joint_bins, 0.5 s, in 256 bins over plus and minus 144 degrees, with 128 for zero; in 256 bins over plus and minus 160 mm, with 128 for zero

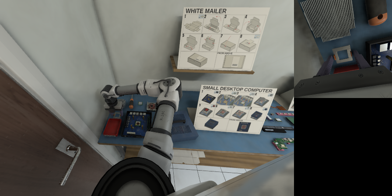R joints 42 98 -106 105 -87 73 81, 727 70 17, 0 -1 -100, -34 -94 1, 64. Torso joints 677. Base. Head -16 45. Camera 248 -23 621, 68 -20 -71, -28 -96 0

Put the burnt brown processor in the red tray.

135 132 133 134 132 131 110 123 128 128 128 128 128 128
